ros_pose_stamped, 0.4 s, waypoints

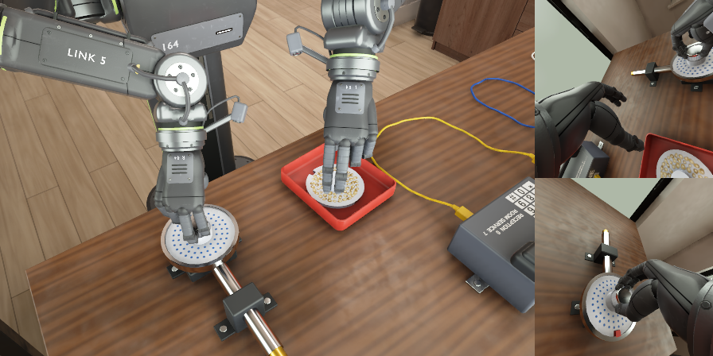R 518 -157 81, 0 1 -100, 88 -47 -1, 20, tips 6 22 103, 22 51 104, 6 57 105, -8 34 48, -18 34 44. L 568 33 152, 0 0 -100, -82 57 0, 70, tips 12 3 105, 20 -80 106, 5 -80 106, -8 -34 56, -18 -33 50. Camera 883 -217 538, -63 29 -72, 46 89 -4
right_pose: {position: {x: 0.5178, y: -0.1572, z: 0.0814}, orientation: {x: -0.857, y: -0.516, z: -0.001, w: 0.005}}
right_gripper: {position: 0.0199}
right_thumb: {thumb_x: 0.0064, thumb_y: 0.0216, thumb_z: 0.1030}
right_index: {index_x: 0.0216, index_y: 0.0508, index_z: 0.1043}
right_middle: {middle_x: 0.0059, middle_y: 0.0573, middle_z: 0.1053}
right_ring: {ring_x: -0.0081, ring_y: 0.0344, ring_z: 0.0480}
right_little: {little_x: -0.0179, little_y: 0.0339, little_z: 0.0438}
left_pose: {position: {x: 0.5676, y: 0.0327, z: 0.1521}, orientation: {x: -0.462, y: 0.887, z: 0.002, w: 0.001}}
left_gripper: {position: 0.0702}
left_thumb: {thumb_x: 0.0125, thumb_y: 0.0025, thumb_z: 0.1047}
left_index: {index_x: 0.0204, index_y: -0.0803, index_z: 0.1058}
left_middle: {middle_x: 0.0052, middle_y: -0.0803, middle_z: 0.1056}
left_ring: {ring_x: -0.0083, ring_y: -0.0340, ring_z: 0.0556}
left_little: {little_x: -0.0175, little_y: -0.0331, little_z: 0.0497}

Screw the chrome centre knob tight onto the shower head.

right_pose: {position: {x: 0.5160, y: -0.1592, z: 0.0817}, orientation: {x: -0.914, y: -0.407, z: 0.001, w: -0.001}}
right_gripper: {position: 0.0055}
right_thumb: {thumb_x: 0.0208, thumb_y: 0.0477, thumb_z: 0.0930}
right_index: {index_x: 0.0174, index_y: 0.0385, index_z: 0.0994}
right_middle: {middle_x: 0.0046, middle_y: 0.0390, middle_z: 0.0971}
right_ring: {ring_x: -0.0086, ring_y: 0.0357, ring_z: 0.0468}
right_little: {little_x: -0.0178, little_y: 0.0343, little_z: 0.0434}
left_pose: {position: {x: 0.5671, y: 0.0327, z: 0.1523}, orientation: {x: -0.461, y: 0.887, z: 0.002, w: 0.001}}
left_thumb: {thumb_x: 0.0126, thumb_y: 0.0025, thumb_z: 0.1047}
left_index: {index_x: 0.0204, index_y: -0.0804, index_z: 0.1058}
left_middle: {middle_x: 0.0051, middle_y: -0.0799, middle_z: 0.1050}
left_little: {little_x: -0.0173, little_y: -0.0331, little_z: 0.0499}
